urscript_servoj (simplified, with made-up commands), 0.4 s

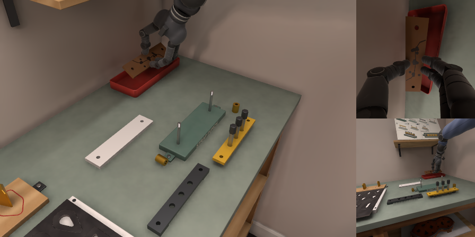R joints 120 39 -123 79 -50 13 -65, 1053 -323 948, 50 19 -84, -79 -31 -54, 26, tips 0 -25 177, 15 24 179, -15 24 179. Torso joints 464. Base. Camera 297 172 1403, 60 -50 -62, -61 -79 4
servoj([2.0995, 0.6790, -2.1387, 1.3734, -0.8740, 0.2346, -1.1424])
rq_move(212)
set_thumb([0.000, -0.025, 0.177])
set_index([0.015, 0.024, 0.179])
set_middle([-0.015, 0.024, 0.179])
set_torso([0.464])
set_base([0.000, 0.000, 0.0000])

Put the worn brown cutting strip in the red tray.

servoj([2.0775, 0.6701, -2.1372, 1.3583, -0.8576, 0.2252, -1.1443])
rq_move(236)
set_thumb([0.000, 0.005, 0.162])
set_index([0.015, -0.001, 0.168])
set_middle([-0.015, -0.001, 0.169])
set_base([0.000, 0.000, 0.0002])
